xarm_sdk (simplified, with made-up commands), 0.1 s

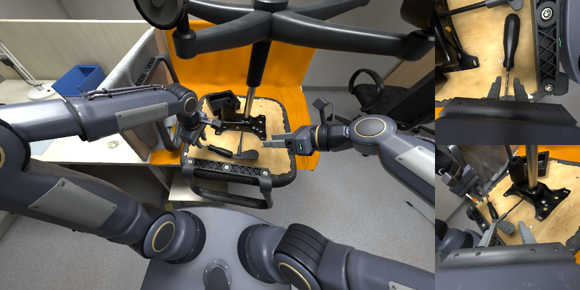R 352 -120 195, 32 70 -64, 76 -60 -27, 48. L 371 124 113, 14 -13 -98, -95 27 -17, 26. Base. Head 9 54. Camera 43 11 571, 57 9 -81, 15 -99 0
right.set_servo_cartesian([351.9, -120.3, 194.8, -157.3, -46.2, 35.0])
right.set_gripper_position(368)
left.set_servo_cartesian([371.2, 123.9, 113.0, -170.1, -4.8, -106.6])
left.set_gripper_position(204)
base.move(0.0, 0.0, 0.0)
head.move(8.7, 54.5)

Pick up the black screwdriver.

left.set_servo_cartesian([374.2, 122.0, 97.5, -170.0, -4.8, -106.5])
base.move(0.2, 0.0, 0.0)
head.move(8.6, 54.5)
